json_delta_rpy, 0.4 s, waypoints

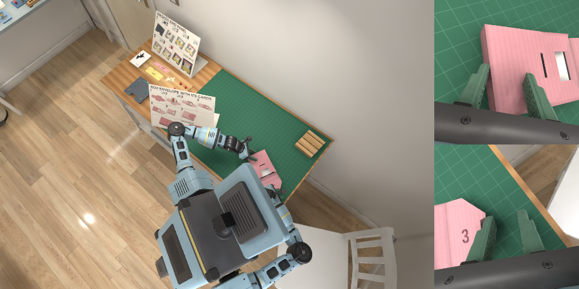R 502 71 854, 60 0 -80, 0 -100 1, 30. L 483 339 854, 59 -40 -71, -33 -91 24, 45. Base. Camera 113 -145 2399, 12 39 -91, 91 -42 -6

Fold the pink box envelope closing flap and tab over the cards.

{"right": {"position": {"x": -0.1, "y": 30.2, "z": 36.6}, "rotation": {"roll": 0.4, "pitch": 0.1, "yaw": 0.1}}, "left": {"position": {"x": -0.6, "y": 0.7, "z": -8.1}, "rotation": {"roll": 0.5, "pitch": 1.0, "yaw": -0.5}, "grip": 0.40}, "base": {"forward": -0.6, "left": 0.3, "turn_left": 0.0}}
